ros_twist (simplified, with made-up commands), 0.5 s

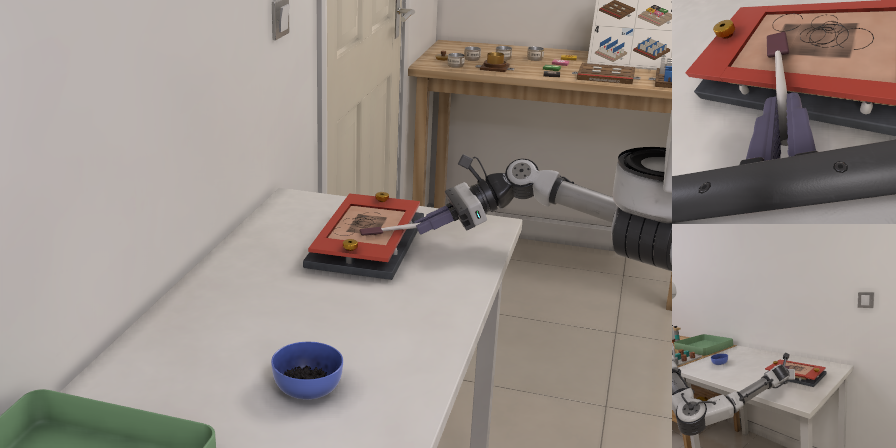R 674 -333 54, 81 42 -41, 46 -89 1, 8. Base. Camera 276 1358 825, 30 -86 -41, -95 -33 0

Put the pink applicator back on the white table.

twist: {linear: {x: 0.015, y: -0.039, z: 0.073}, angular: {x: -0.15, y: 0.29, z: 0.00}}
gripper: {position: 0.000}
cmd_vel: {linear: {x: 0.000, y: 0.000}, angular: {z: 0.000}}
